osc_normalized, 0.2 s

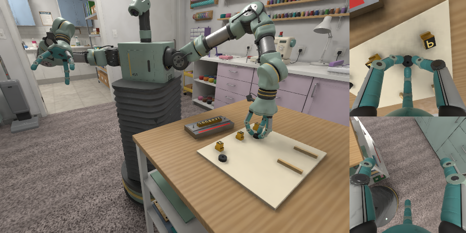R 418 -220 1026, 61 31 -73, 10 -95 -31, 142, tips 0 -82 147, 71 41 147, -71 41 147. L 284 614 812, -1 0 -100, -88 47 0, 22, tips 0 19 147, 16 -9 147, -17 -10 147. Base. Camera 946 503 1166, -85 -31 -43, -34 94 -1

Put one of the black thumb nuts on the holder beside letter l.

[0.000, 0.000, 0.000, 0.000, 0.000, 0.000, -1.00, 0.000, 0.000, 0.000, 0.000, 0.000, 0.000, 0.000, 0.000, 0.000, 0.000, 0.000, 0.000, 0.000, 0.000, 0.000, 0.93, 0.000, 0.008, 0.001, -0.015, 0.010, 0.000, 0.008, 0.005, 0.000, 0.000, 0.000, 0.000]
